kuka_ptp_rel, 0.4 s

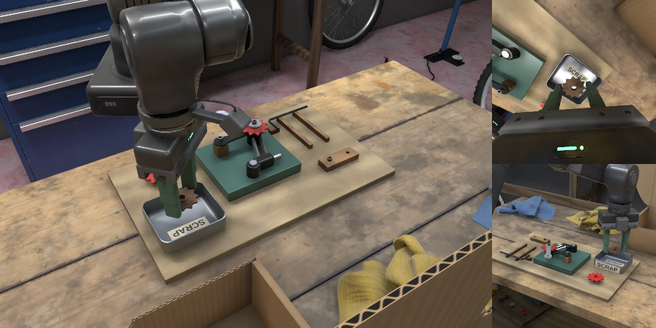R joints -23 48 63 0 69 -51, 642 175 72, 0 0 -100, 96 -28 0, 46. Torso joints 426. Camera 1066 269 491, -76 -1 -65, -1 100 0

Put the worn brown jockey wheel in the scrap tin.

PTP_REL {A1 0.00, A2 0.17, A3 -0.03, A4 0.00, A5 -0.13, A6 0.00}
GRIP(35.7)
